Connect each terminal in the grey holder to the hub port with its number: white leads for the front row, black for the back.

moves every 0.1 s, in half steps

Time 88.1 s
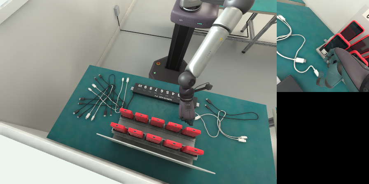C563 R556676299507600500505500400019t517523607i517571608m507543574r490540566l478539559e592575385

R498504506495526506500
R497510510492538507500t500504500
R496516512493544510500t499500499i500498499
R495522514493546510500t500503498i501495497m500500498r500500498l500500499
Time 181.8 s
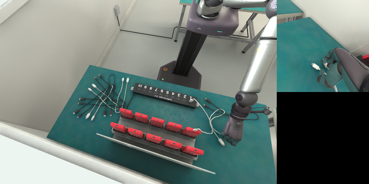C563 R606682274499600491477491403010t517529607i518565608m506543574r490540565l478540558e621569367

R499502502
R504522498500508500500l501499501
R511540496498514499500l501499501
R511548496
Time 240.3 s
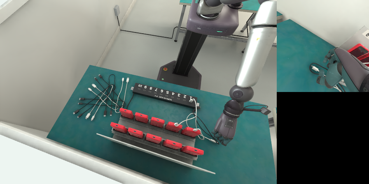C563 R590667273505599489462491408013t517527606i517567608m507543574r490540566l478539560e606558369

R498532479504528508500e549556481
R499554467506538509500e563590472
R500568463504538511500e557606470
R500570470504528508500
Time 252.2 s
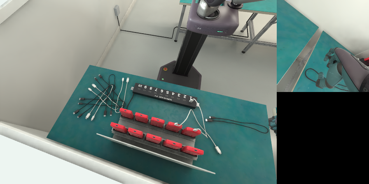C563 R658670282498600491465491407024t517520606i517574608m506544575r490540566l478539560e650567383

R505416521
R507378528i500495500
R506364529t501503500i501496500
R503358522
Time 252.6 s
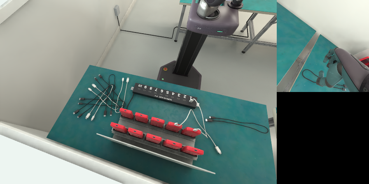C563 R659653285499600491465491407016t517525606i517568608m506544575r490540566l478539560e648557388

R503364520t500502500i500498500
R502396514t499500500
R500438510t499501500i500497499m500500499
Rt500502500i500500499m500500499
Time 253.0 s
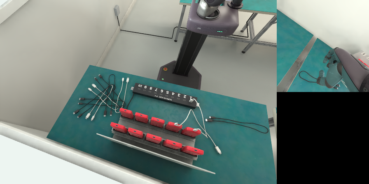C563 R659638287498600491465491407013t517526606i517566608m506544574r490540566l478539560e644546393

Rt501502499i501498499
Rt501501500i500501500m500500501
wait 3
R498498503
hold
hold
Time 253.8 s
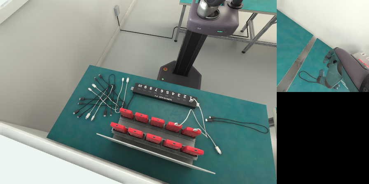C563 R659638287498600491465491407012t518528606i518566607m506544575r490540566l478539560e644546393

B502502500
B509507500
B520515500
B532524500
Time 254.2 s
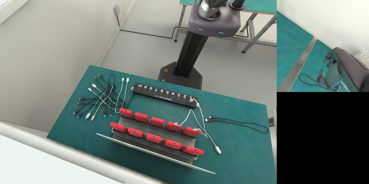C563 R661637281499600491465491407012t518528606i518566607m506544575r490540566l478539560e645546389

B541531501
B548536501
B551539500
B553540500
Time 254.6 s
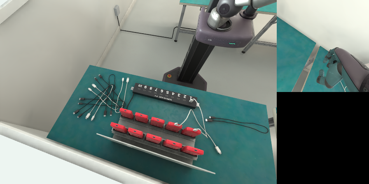C563 R670638257498600491465491407012t518528606i518566607m506544575r490540566l478539560e654546367

B552540500
B550537501
B544533500
B536527500
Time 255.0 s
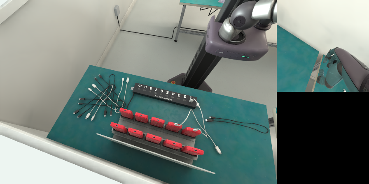C563 R679638234498600491465491407012t518528606i518566607m506544575r490540566l478539560e662546343

B526520500
B515512501
hold
hold
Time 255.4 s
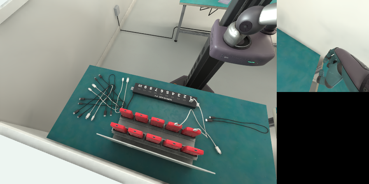C563 R682637228498600491466491407012t518528606i518566607m506544575r490540566l478539560e666545335

hold
hold
hold
hold
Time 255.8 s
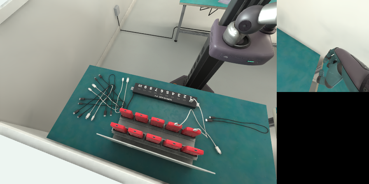C563 R681638228498600491466491406012t518528606i518566607m506544575r490540566l478539560e666546335

hold
R481498506501486498500
R465498511501470498500
R446502512502456497500
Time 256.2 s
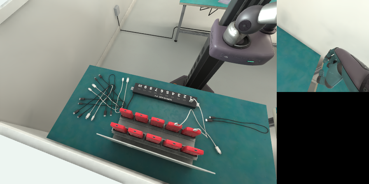C563 R679638229499600492473492404012t518528606i518566607m506544575r490540566l478539560e663544334

R440506518502450497500
R434512519502446497500
R433516520502444497500
R429518519501444496500
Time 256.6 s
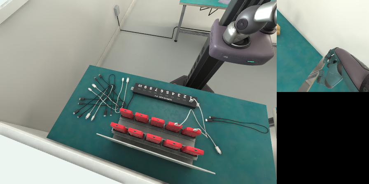C563 R669640231503600494500494400012t518528606i518566607m506544575r490540566l478539560e648538331

R426518520501444496500
R426520520502444497500
R423520520502444497500
R423520520502444497500
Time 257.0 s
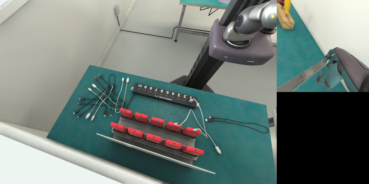C563 R659644234505600497529496404012t518528606i518566607m506544575r490540566l478539560e621537325

R420520518504444495500
R420520518504444495500
R417522518504444495500
R415524517502444497500
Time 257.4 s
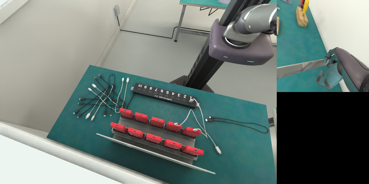C563 R647648237506600501556497417012t518528606i518566607m506544575r490540566l478539560e589549322

R414526519504444498500
R417526518504444498500
R417528521504444498500
R420532521504444498500
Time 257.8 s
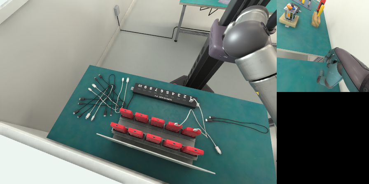C563 R635652240506600505577498436012t518528606i518566607m506544575r490540566l478539560e569567324

R420534521506444499500
R420534521504444501500
R423534520504444501500
R425534521504444501500
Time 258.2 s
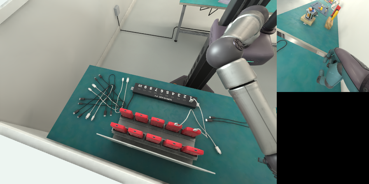C563 R623658243504600508592500461012t518528606i518566607m506544575r490540566l478539560e563580325

R427536521504444501500e502566484
R429536519503444502500e509562482
R429536519505444504500
R431536519505444504500
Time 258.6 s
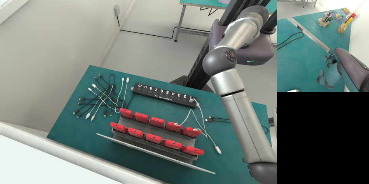C563 R612663246500599511599501490012t518528606i518566607m506544575r490540566l478539560e563589323

R434536519505444504500
R439536519504444505500
R443538517502446504500
R445544517502450504500
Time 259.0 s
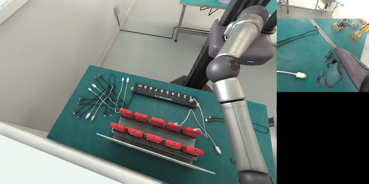C563 R602669248495599512598502518012t518528606i518566607m506544575r490540566l478539560e568595319

R448550516502456504500
R461540513502468504500
hold
R491510506
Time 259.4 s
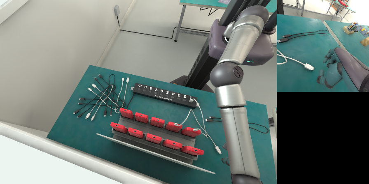C563 R596675250492599512594504534012t518528606i518566607m506544575r490540566l478539560e572600315

hold
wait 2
R499498502
hold
R494508511
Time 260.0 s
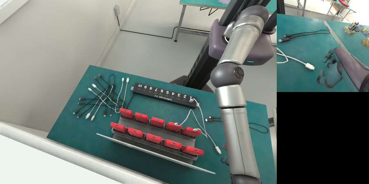C563 R596675250491599512594504535012t518528606i518566607m506544575r490540566l478539560e572600315

R489526529
R482546544
R479562549
R484564543500498497500
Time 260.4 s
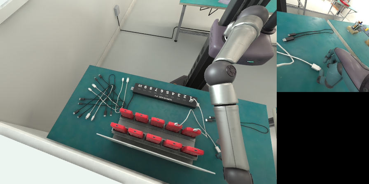C563 R593682255491599512594504535012t518528606i518566607m506544575r490540566l478539560e568601318

R489560529
R495546516
R497526508500500500500
hold
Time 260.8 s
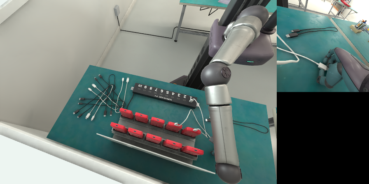C563 R592689258492599512593503536012t518528606i518566607m506544575r490540566l478539560e566605320

hold
R500500503t500505500i500496500
hold
Ri500496501
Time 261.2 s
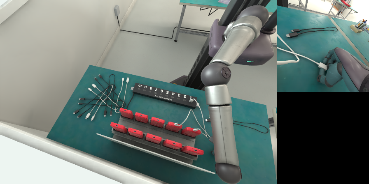C563 R592689258492599512593503536007t518532606i518563607m506544575r490540566l478539560e566605320

Rt500502500i501496501
Ri501495500
Rt500498500i501495500
Rt500499499i500499499m500500499
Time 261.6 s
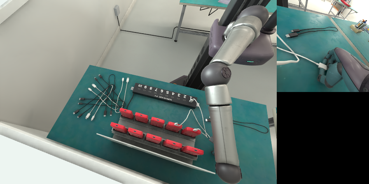C563 R593689258492599512593503536006t517531607i519560608m506544575r490540566l478539560e566605320

Rt500503498i500498499m500500497r500500498l501501498
Rr500500497
Rt500504499i500497499m500500497r500500497l501500497
Rm500500497r500500497l500500497
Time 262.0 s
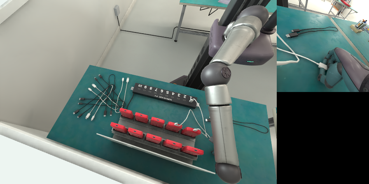C563 R592689258492599512593503536004t517532606i518560607m506544571r490540563l479539557e566605320

Rt501504499m500500497r500500497
Ri501496499m500500497r500500497l500500498
Rm500500497r500501497l501501498
hold
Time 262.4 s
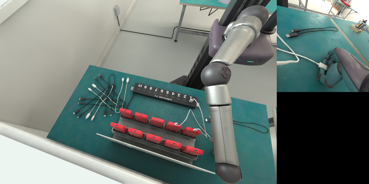C563 R592689258492599512593503536004t518533606i519560608m507544567r490541559l479540554e566605320

Rm500500497l500501498
R504498505500506500500e492506507
R510496510500516500500m500501498r500501499l500501499
R518496516500526500500
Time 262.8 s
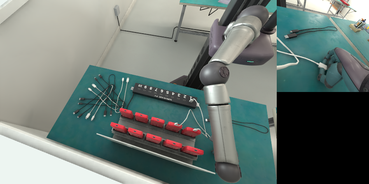C563 R593689258492599512595503532004t518533606i519560608m507544564r490541558l478541552e565605321

R523496517500534500500
R526496519500536500500
R526498519500538500500
R526498519498538499500
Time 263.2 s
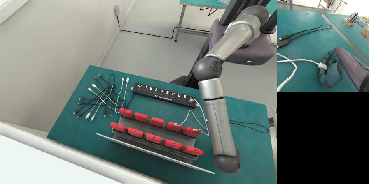C563 R597689261494599514599504514004t518533606i519560608m507545564r490542558l479541552e560603325

R526498519498538499500
R526498519498538499500
R526498519500538500500
R521498515500532500500
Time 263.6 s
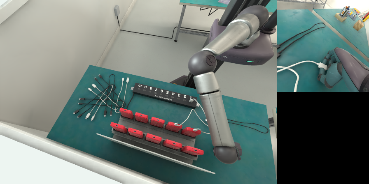C563 R601689263497599514600504494004t518533606i519560608m507545564r490542558l479541552e554600331

R514498511
Rt500502499i500498499
Rt500501500i500499500
Rt500498500i500502500
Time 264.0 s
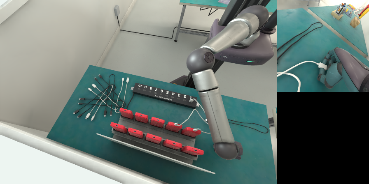C563 R602689264498599514599504488005t518532607i518560608m507545564r490542558l479541552e553599333

R500498503t500495500i500504500
Rt500493501i500507499m500499503r500500502l500499502
Rt499495500i499505499m500499505r500499504l500498504
Rt499499500i499503500m500500506l500499503
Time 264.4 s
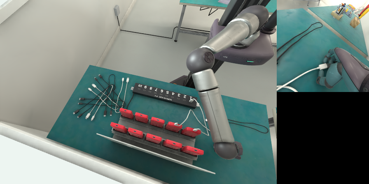C563 R602689264498599514599504487014t517526607i518567607m507544568r490541561l478540555e553599333

Ri499500500m500500506r500500504l500500503
R500494503m500500505r500501503l500500503
R500484503r500500502l500500502e496500505
R499468502r500500502l500500501
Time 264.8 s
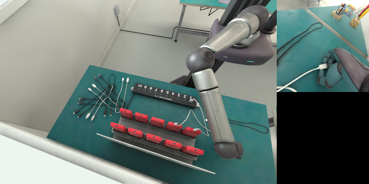C563 R602688264498599514599504488013t517527607i517567608m507544574r490541564l478540558e552599333

R500448500l501500501
R500444500r500499501
R502456501r500499501
Rl500499501
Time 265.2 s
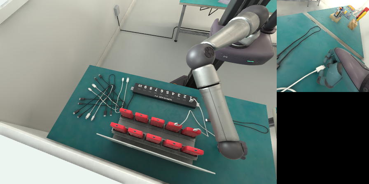C563 R602681264498599514599504488013t517527607i517567608m507544574r490540566l479540559e551595334

hold
hold
hold
hold
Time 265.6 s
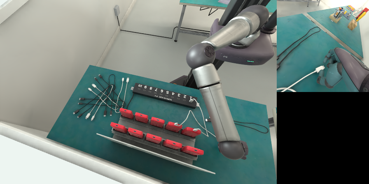C563 R602680264498599514599504488013t517527607i517567608m507544574r490540566l479539560e551594335

hold
hold
R502500501
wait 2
R502500501497486498500i500501500
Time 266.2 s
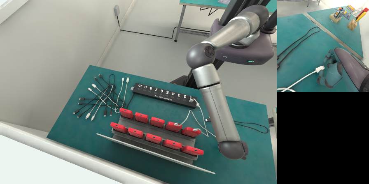C563 R602680264498599514599504488013t517527607i517567608m507544574r490540566l479539560e552594334

R500500503494472495500
R500502503492458494500
R502504504490452493500
R502508504490450493500
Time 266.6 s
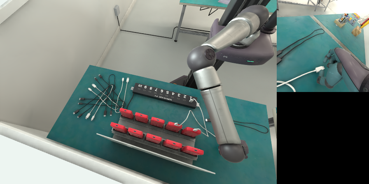C563 R602680264499599510600501504014t517527607i517568608m507544574r490540566l479539560e553596333

R502508504492450491500
R500508503493448492500
R500510503493448492500
R500512503494448491500e529530474
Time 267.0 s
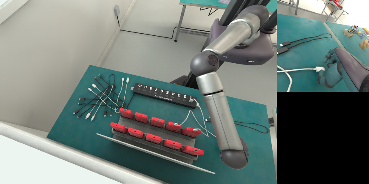C563 R603682264501600506595497531014t517527607i517568608m507544574r490540566l479539560e556600329

R500512503494450491500
R500512503496450489500
R499512504496450489500
R500514503496450489500
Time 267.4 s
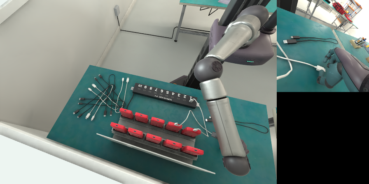C563 R603684264505600504583494555014t517527607i517568608m507544574r490540566l479539560e561604324

R499516502497452490500
R500524503498464493500
R500530503
R500524503
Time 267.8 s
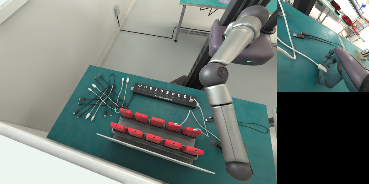C563 R603687264509600504570491571014t517527607i517568608m507544574r490540566l479539560e566607321

hold
hold
Rt501505500i501495500
hold
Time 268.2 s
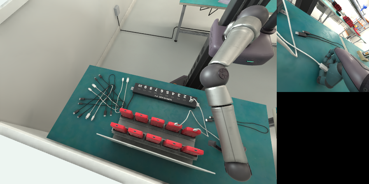C563 R603689264509600503569491572012t517528606i518567608m507544574r490540566l479539560e566607320

Ri500495500
Rt500502500i500495500
Ri500495500
Rt500502500i500499500
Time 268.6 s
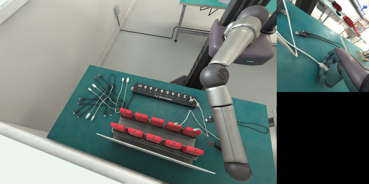C563 R603689264509600503569491572006t517531606i518560608m507544574r490540566l479539560e566608320

Rt500500499i500499499
Rt501502499i501497498m500500497r500500497l500500498
Rl501500497
Rt501503500i501496499m500500497r500500497
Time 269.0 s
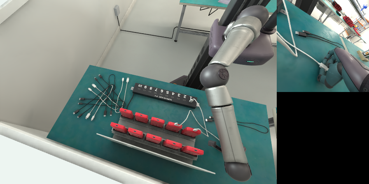C563 R603689264509600504569491572005t518532606i518560607m507544571r490540564l479539558e566608320

Rm500500497r500500497l501501497
Rt500503499i500496499m500500497
Rm500500497r500500497l500500498
R500502503m500500497l500500498
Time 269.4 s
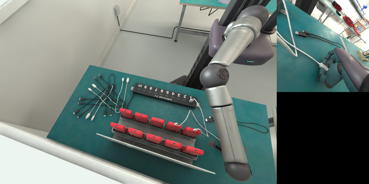C563 R603689264509600504569491572004t518533606i518560608m507544567r491540560l479540555e566608320

hold
R502500504m500501498r499501498l500501498
R508498506
R517494510500498500500
R531494515m500500499r500502499l500501499
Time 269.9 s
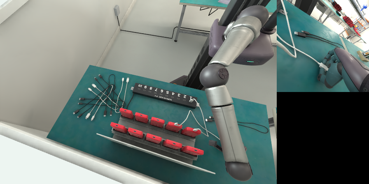C563 R604689265509600504569491572005t518533606i518560608m507545565r490541558l478541552e566607320

R543494519500496500500
R555496526500494500500
R566496529500492500500e502500501
R572498533500492500500
